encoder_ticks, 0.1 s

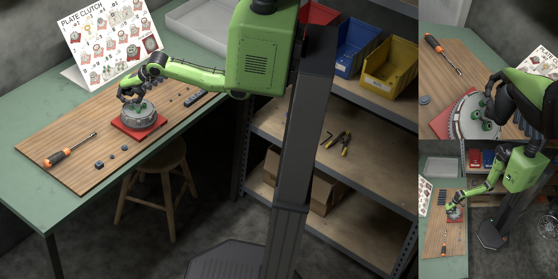R joints 3 7 98 -64 13, 504 -215 967, 0 0 -100, 98 -18 0, 0, tips 13 36 107, 24 54 108, 6 44 70, -10 41 62. Torso joints 931. Base. Camera -66 1304 2317, 13 -71 -69, -98 -21 4
2077,2132,3166,1315,2192,0,13,36,107,24,54,108,6,44,70,-10,41,62,931,0,0,2048

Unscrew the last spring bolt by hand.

2077,2132,3163,1317,2192,0,9,35,106,28,56,107,6,45,69,-10,41,62,931,0,0,2048
